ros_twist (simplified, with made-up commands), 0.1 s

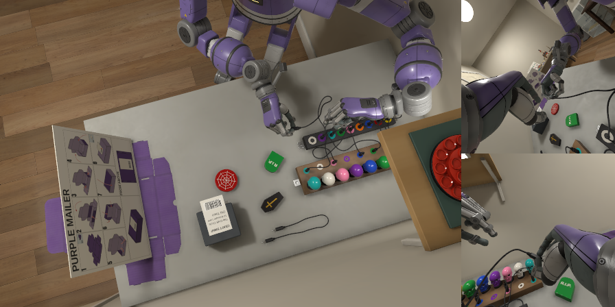R 374 276 164, 14 85 -50, 93 6 37, 0, tips 18 36 107, 19 56 108, 7 45 63, -11 43 56. L 336 367 244, 47 -29 -83, -15 91 -40, 13, tips 15 -27 124, 16 -66 126, 6 -44 74, -10 -40 66. Base. Camera 746 213 1181, -22 -9 -97, -40 92 1

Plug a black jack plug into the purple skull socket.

right_twist: {linear: {x: 0.023, y: 0.129, z: 0.072}, angular: {x: 0.56, y: -0.11, z: 0.12}}
right_gripper: {position: 0.000}
right_thumb: {thumb_x: 0.000, thumb_y: 0.000, thumb_z: 0.000}
right_index: {index_x: 0.000, index_y: 0.000, index_z: 0.000}
right_middle: {middle_x: 0.000, middle_y: 0.000, middle_z: 0.000}
right_ring: {ring_x: 0.000, ring_y: 0.000, ring_z: 0.000}
left_twist: {linear: {x: 0.050, y: -0.045, z: 0.017}, angular: {x: -0.08, y: -0.34, z: -0.75}}
left_gripper: {position: 0.013}
left_thumb: {thumb_x: 0.000, thumb_y: 0.000, thumb_z: 0.000}
left_index: {index_x: 0.000, index_y: 0.000, index_z: 0.000}
left_middle: {middle_x: 0.000, middle_y: 0.000, middle_z: 0.000}
left_ring: {ring_x: 0.000, ring_y: 0.000, ring_z: 0.000}
cmd_vel: {linear: {x: 0.000, y: 0.000}, angular: {z: 0.00}}
